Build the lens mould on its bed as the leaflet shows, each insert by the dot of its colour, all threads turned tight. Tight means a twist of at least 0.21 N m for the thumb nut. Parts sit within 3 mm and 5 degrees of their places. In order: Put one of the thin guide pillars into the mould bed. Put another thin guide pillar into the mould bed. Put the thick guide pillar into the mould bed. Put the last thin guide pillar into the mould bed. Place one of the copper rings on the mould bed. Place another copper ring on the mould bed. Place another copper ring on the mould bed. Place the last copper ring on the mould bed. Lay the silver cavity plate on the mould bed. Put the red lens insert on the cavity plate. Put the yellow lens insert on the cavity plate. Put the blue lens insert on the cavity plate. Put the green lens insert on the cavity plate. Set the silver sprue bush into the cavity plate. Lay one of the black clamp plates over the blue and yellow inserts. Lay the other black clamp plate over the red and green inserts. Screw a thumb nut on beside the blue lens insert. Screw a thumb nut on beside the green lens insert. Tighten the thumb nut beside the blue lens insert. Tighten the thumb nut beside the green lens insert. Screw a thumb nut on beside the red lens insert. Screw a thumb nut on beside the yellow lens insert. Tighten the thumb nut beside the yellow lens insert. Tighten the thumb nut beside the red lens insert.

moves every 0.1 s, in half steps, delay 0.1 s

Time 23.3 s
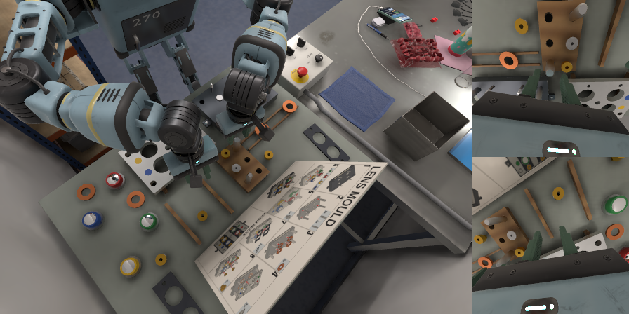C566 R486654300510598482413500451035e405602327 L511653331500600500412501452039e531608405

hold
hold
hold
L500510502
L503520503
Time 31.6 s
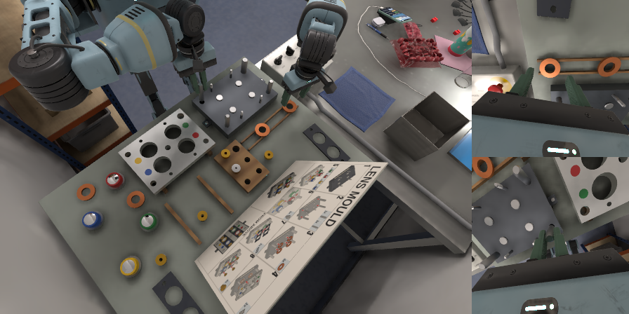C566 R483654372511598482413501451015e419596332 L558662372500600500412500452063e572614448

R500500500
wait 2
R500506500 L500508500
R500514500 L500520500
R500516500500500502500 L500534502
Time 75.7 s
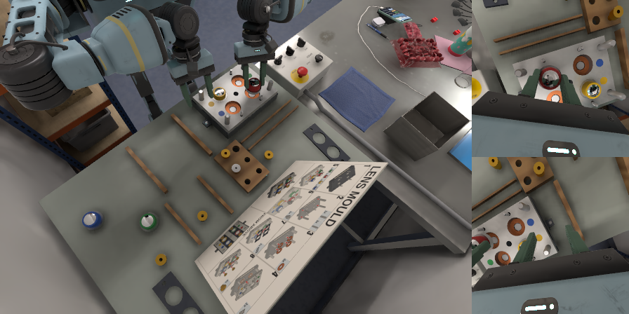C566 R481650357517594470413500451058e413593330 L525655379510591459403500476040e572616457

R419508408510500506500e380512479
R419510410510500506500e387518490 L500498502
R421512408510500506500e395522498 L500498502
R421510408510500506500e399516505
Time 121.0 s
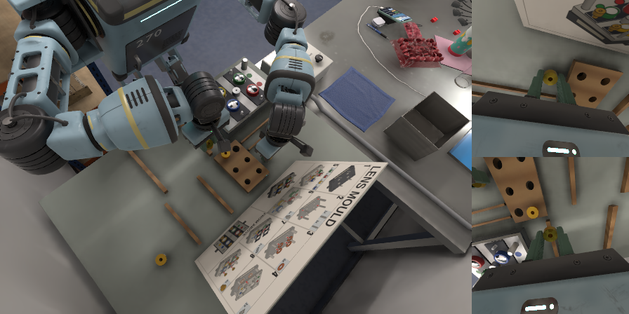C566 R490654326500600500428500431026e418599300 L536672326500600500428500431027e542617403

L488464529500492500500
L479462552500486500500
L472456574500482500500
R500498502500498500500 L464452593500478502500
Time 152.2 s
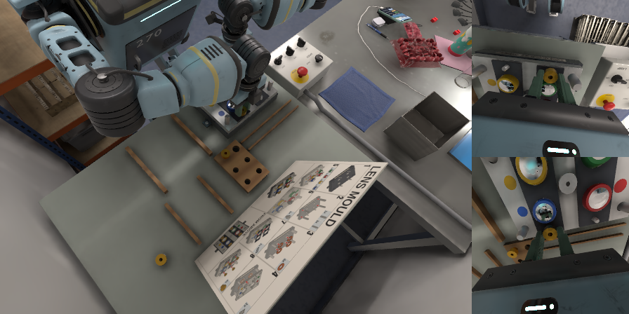C566 R515659358500600500573500569026e451594317 L507658398500600500579500561026e570615442

R500500500500502500500 L498500500500502500510
R500500500500516500500 L498500500500502500508
R500500500500530500500
R500500500500536500500
R500500500500536500500
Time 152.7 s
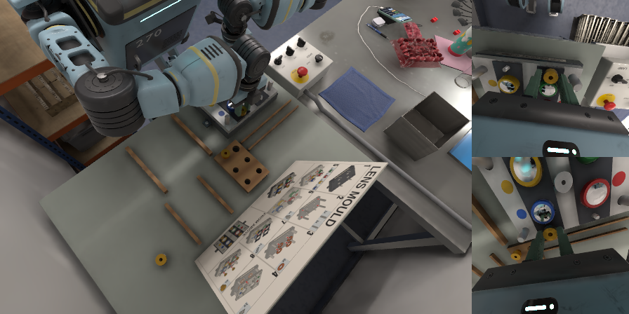C566 R515659358500600500580500560025e451593317 L507658398500600500580500560034e570615442

R500500500500498500500
hold
hold
hold
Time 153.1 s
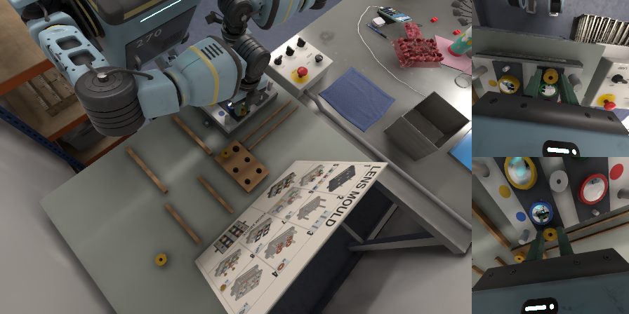C566 R515659358500600500583500556025e451593317 L507658398500600500580500560034e570615442

hold
R500500500500514500500
R500500500500528500500
R500500500500534500500
R500500500500534500500
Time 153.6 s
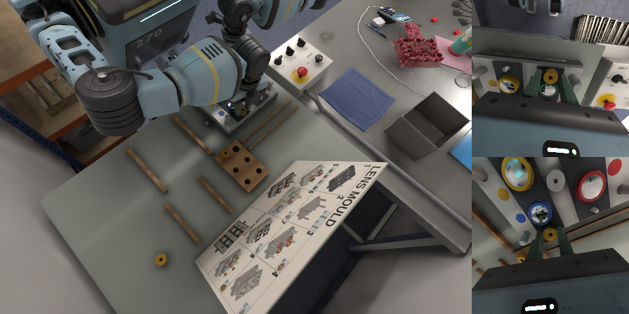C566 R515659358500600500588500548026e451593317 L507658398500600500580500560034e570615442

R500500500500522500500
hold
hold
R500500500500502500513 L500500500500500500506
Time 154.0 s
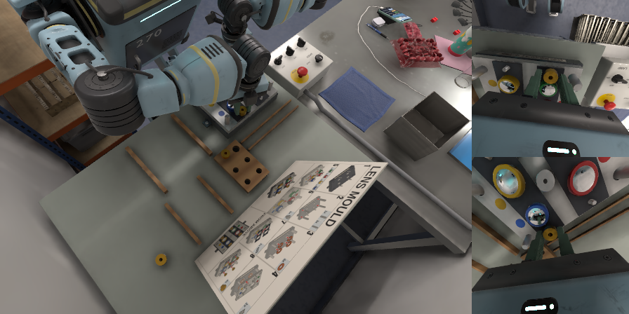C566 R515659358500600500594500535027e451593317 L507658398500600500580500560034e570615442

hold
hold
hold
R500498500 L500498500
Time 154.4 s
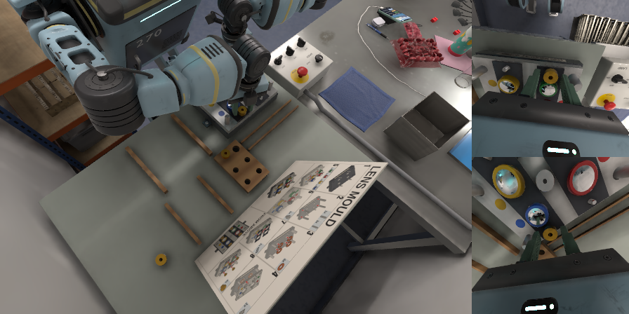C566 R515659358500600500594500534040e451593317 L507658398500600500580500560040e570615442

R500484498 L500486498500498500500
R499470494500496500504 L499472496500494500504
R492464481500482500500 L499466486500482500500
R482466465500468500500 L498470474500470500500
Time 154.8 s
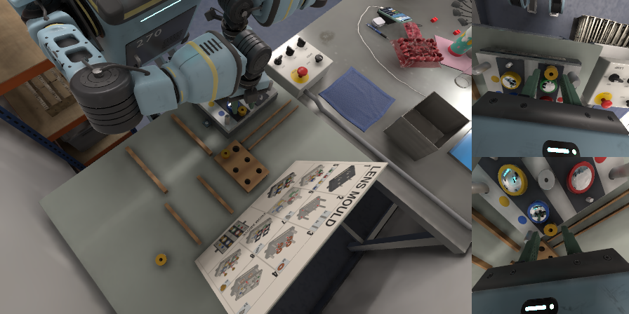C566 R515655357500600500593500537044e450591317 L507654398500600500577500563044e570613441

R470478441500450500500 L497482460500450500500
R461494423500432500500 L497492445500432500500
R454506410500420500500 L498498437500422500500
R451508405500416500500e427514460 L497498433500418500500e480486457
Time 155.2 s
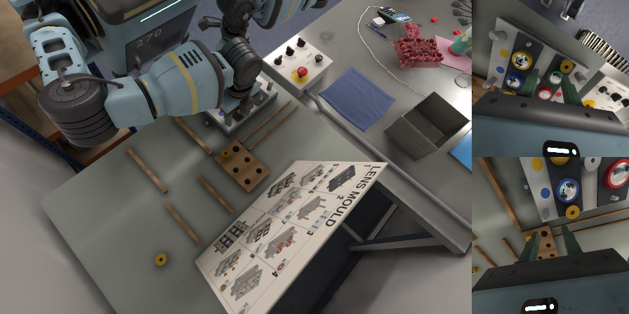C566 R508652343500600500569500572044e441591310 L506651388500600500544500590044e567610435

R451508405500414502500 L495498433500416500500e478482458
R451506405498412500500 L495498433500414500500
R451508405498412500500 L497498433500414498500
R451508405500414500500 L495500435500416498500
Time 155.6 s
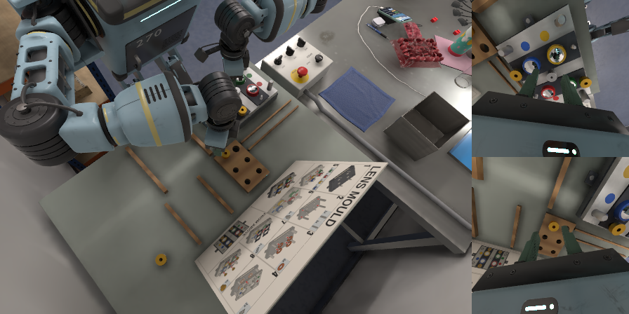C566 R497653322500600500512500599044e425595302 L506650373500600500482500598044e563607426

R453506406500416500500 L495498435500418500500
R453506406498416500500 L497498435498418500500
R454506408498416500500e451508493 L497498435498418499500e471488464
R454508408498416500500e456506496 L495500435500418498500e469486464
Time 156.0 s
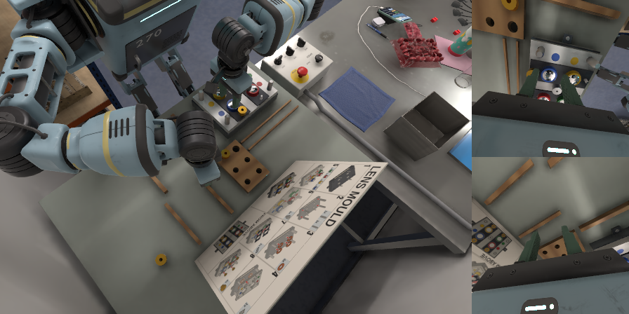C566 R487655301500600500451500587044e411599298 L505650359500600500427500569044e556606417

R454506410498416500500 L496500437500420500500
R454508410500418502500 L496502437498420500500
R455508412500418502500 L496506437498420500500
R455506412498418500500 L496510439500422500500
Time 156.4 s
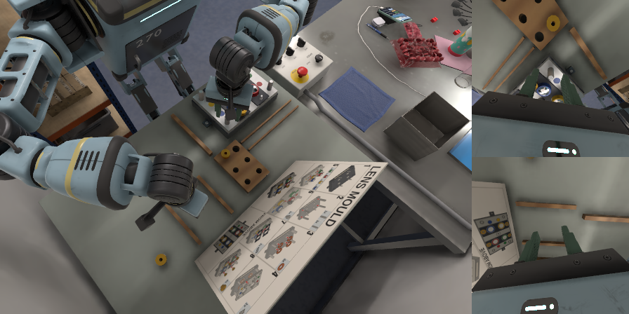C566 R477656281500600501409499542044e402601297 L504650345500600500401500514044e549604409

R455506412498420500500 L496510439500422498500e456496463
R455506414498422500500 L496510439500424498500e455496465
R459506419498424500500 L497510443498428499500e455498467
R465504430500434500500 L499510451498438500500
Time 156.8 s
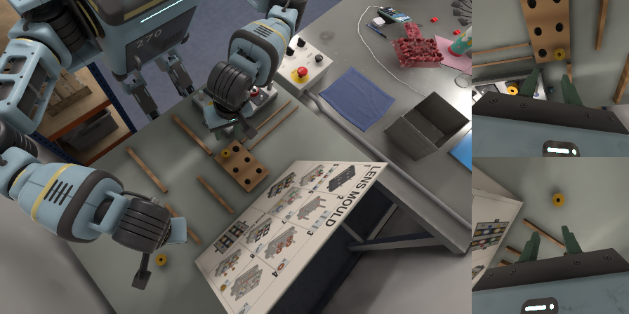C566 R467658262500600500401500484044e399604297 L503652331500600501410500457044e540604401

R473508445500448500500 L500510463498452500500
R484518467498468500500 L499518478500472500500
R494524483498484500500 L497524488500486498500
R499520494 L499520496
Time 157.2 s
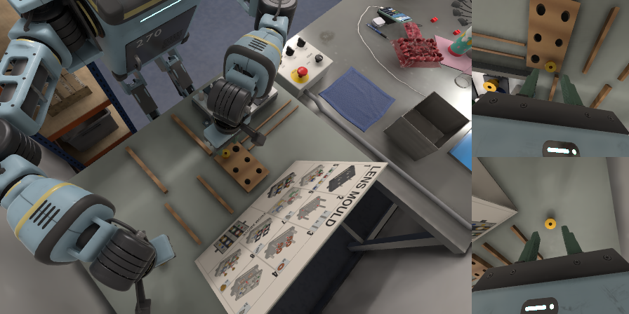C566 R462661252500600500412500453044e400605297 L503656324500600501427500432044e532606396

R500512498 L500510500
L500504500
hold
L500500500
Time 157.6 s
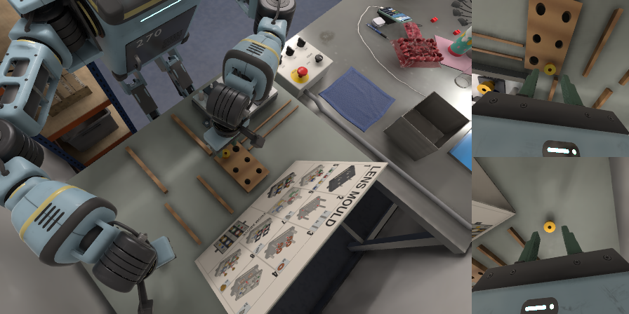C566 R462663251500600500412500452044e400606297 L503658324501600500428500431044e532607396

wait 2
R500510502 L500508500
R501520504500498498500 L499518502500498502500
R501534504 L499532502
R501542504 L500542502
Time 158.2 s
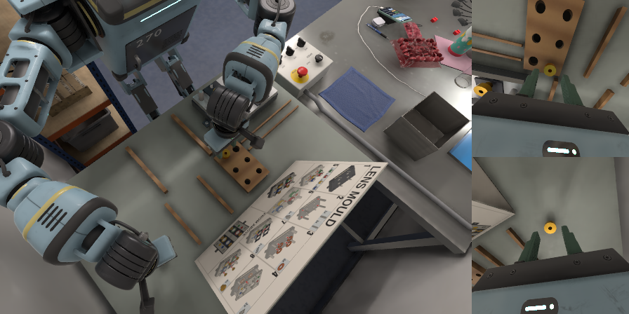C566 R462666252501600500413500451044e400607297 L503660324500600500428500430044e532608396

R500540502 L500538500
R500530500 L500528500
R500516500 L500514500
hold
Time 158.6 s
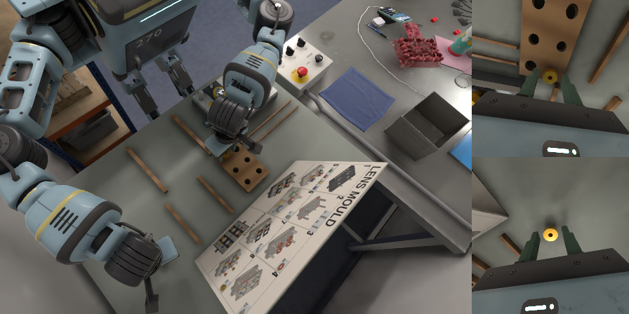C566 R462674252500600500413500451044e400611297 L503668324500600500428500430044e532613396

hold
R500500500500500500473 L500500500498500500472
hold
hold
hold
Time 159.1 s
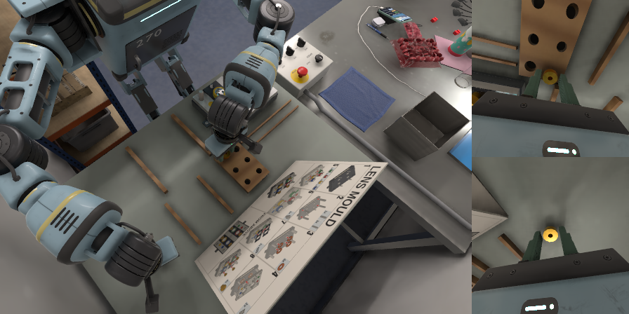C566 R462674252501600500413500451027e400611297 L503668324500600499428499430028e533613396

hold
hold
R501486506500498500500 L503486503500498500500
R501472514500496500500e492480500 L507470511500494500500e514478507
R507466537500488500500 L517456531500480500500e533470519
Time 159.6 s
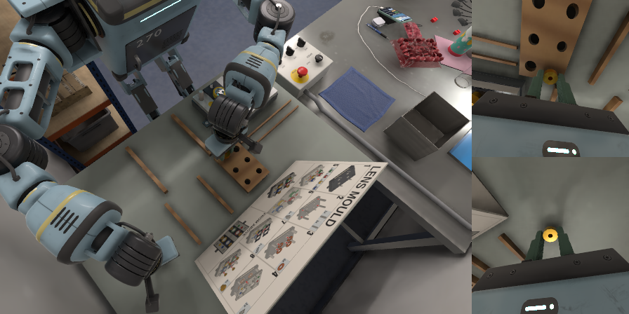C566 R463673253500600500413500451026e399611297 L503667325500600500429499430027e533613396

R513470565500478500500 L531450552502464500500e554472537
R522474593500468500500 L545446572500450500500e572472555
R527476615500462502500 L553444588500440500500
R530474627500460502500 L560448599502434500500
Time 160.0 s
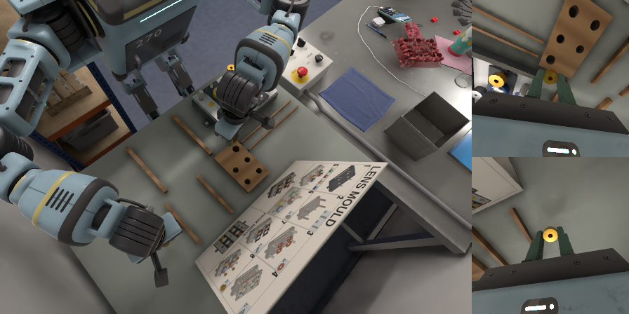C566 R465666266501600499422500438026e394607297 L509657335500600499448499415027e544607404

R528474629502458500500 L563460602502430501500
R528474627502458500500 L563476604500428502500e570486597
R530474627502458501500 L561490603502430500500
R530474629500456502500e537478500 L552502589502440500500
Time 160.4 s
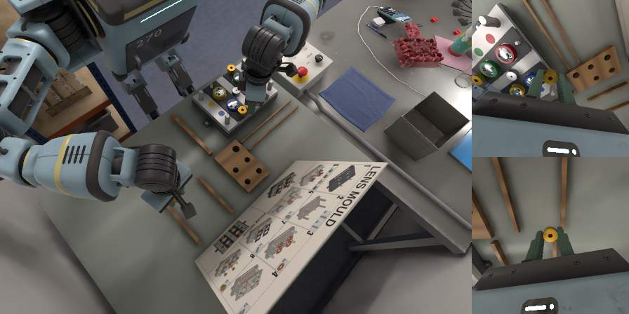C566 R471661294501600499445500417026e394604297 L522648357500600499497499400027e561603424

R530476629500456500500 L541510569502452500500
R530476627502458500500 L526520541502470500500
R528476627502458501500 L511528520500486500500
R528474627502458500500e581478512 L503522505
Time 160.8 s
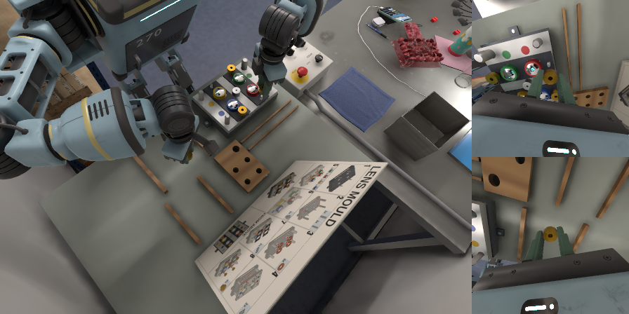C566 R477655322500600500474500403026e403601298 L531650372500600500532500405027e569604439

R530474627500458500500e586472517 L502512501
R530474627500458500500e596474523
R528476629502458500500e601474536 L500502500
R528486627502458500500
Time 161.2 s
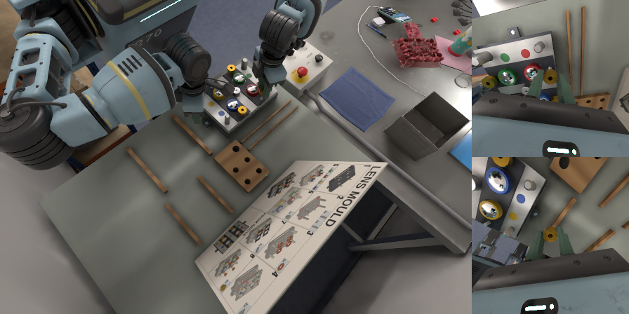C566 R483649349500600499506499400026e423595302 L532653373500600499534499406027e569605441

R527494625500460500500
R525506609500464500500
R521518590502470500500 L500498500
R513528556502482500500
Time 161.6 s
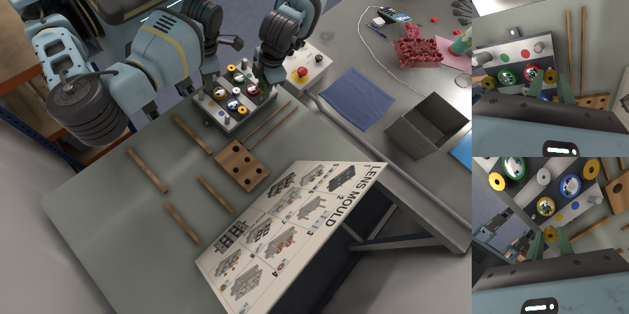C566 R488648376500600499536499407026e445593312 L532654373500600499534499406027e569606440

R506530527502490500500
R502522510
R500514502500500500500
hold
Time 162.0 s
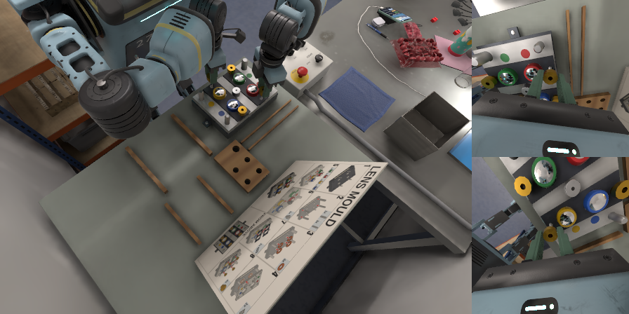C566 R490654384500600501545501411026e452596317 L532653373500600499534499406027e569606440

hold
R500500498
hold
hold
